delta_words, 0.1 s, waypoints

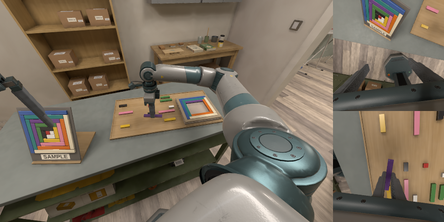R -78 506 497, 0 100 -2, 3 2 100, 16. L -375 255 176, 0 100 0, 77 0 64, 128. Base. Head -40 44. Camera 1439, 0 69 72, 100 0 0

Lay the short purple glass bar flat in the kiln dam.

R right 33 up 1 away 13 tipnear 1 cw 10 close 16 L right 0 B500500501 E501500
